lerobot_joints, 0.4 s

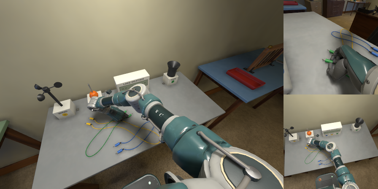R joints 72 -1 -114 47 -99 106 32, 540 -82 -3, 26 -43 -87, -85 -53 0, 0, tips 18 35 106, 18 57 107, 7 43 68, -10 40 62, -20 39 55. Torso joints 728. Base. Head -24 48. Camera 125 -33 648, 61 -27 -74, -41 -91 0
{"j1.pos": 71.7, "j2.pos": -1.2, "j3.pos": -113.6, "j4.pos": 47.2, "j5.pos": -98.7, "j6.pos": 106.2, "j7.pos": 31.6, "grip.pos": 0, "thumb_x.pos": 17.7, "thumb_y.pos": 35.2, "thumb_z.pos": 105.7, "index_x.pos": 18.5, "index_y.pos": 57.3, "index_z.pos": 107.4, "middle_x.pos": 6.5, "middle_y.pos": 43.3, "middle_z.pos": 68.0, "ring_x.pos": -9.8, "ring_y.pos": 40.5, "ring_z.pos": 61.7, "little_x.pos": -20.4, "little_y.pos": 39.1, "little_z.pos": 54.9, "t1.pos": 728.3, "forward.pos": 0.0, "left.pos": 0.0, "turn_left.pos": 0.0, "pan.pos": -24.0, "tilt.pos": 47.9}

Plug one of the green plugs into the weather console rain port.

{"j1.pos": 74.7, "j2.pos": 0.8, "j3.pos": -112.7, "j4.pos": 52.5, "j5.pos": -97.5, "j6.pos": 108.5, "j7.pos": 34.3, "grip.pos": 0, "thumb_x.pos": 18.7, "thumb_y.pos": 44.0, "thumb_z.pos": 101.5, "index_x.pos": 20.1, "index_y.pos": 48.3, "index_z.pos": 102.5, "middle_x.pos": 6.5, "middle_y.pos": 43.3, "middle_z.pos": 64.5, "ring_x.pos": -9.8, "ring_y.pos": 40.5, "ring_z.pos": 58.9, "little_x.pos": -20.1, "little_y.pos": 39.1, "little_z.pos": 53.2, "t1.pos": 728.3, "forward.pos": 0.0, "left.pos": -0.1, "turn_left.pos": 0.0, "pan.pos": -24.0, "tilt.pos": 47.8}
